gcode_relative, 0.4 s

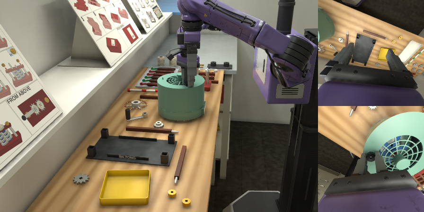R 450 70 181, 0 0 -100, 65 -76 0, 26. L 443 384 353, 0 0 -100, 0 100 0, 94. Base. Camera 470 1472 704, 7 -91 -41, -100 -6 -3

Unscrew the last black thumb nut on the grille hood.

T1 G91 G1 X0.3 Y-0.1 Z0.2 A0.0 B0.0 C48.0 S0.0
